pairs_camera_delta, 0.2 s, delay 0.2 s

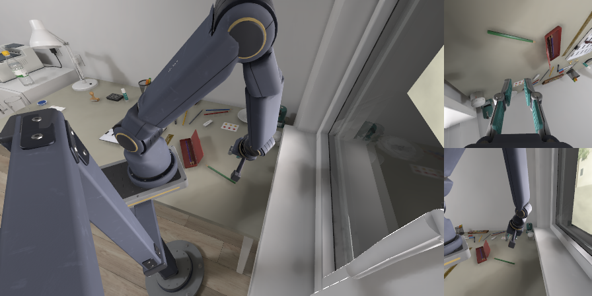R 50 19 698, -23 13 96, -91 -39 -16, 24. Camera 659, 0 -71 -71

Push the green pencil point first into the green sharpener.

position x=-13 y=+41 z=+26 rotation rx=+7.5 ry=-16.6 rz=-33.9
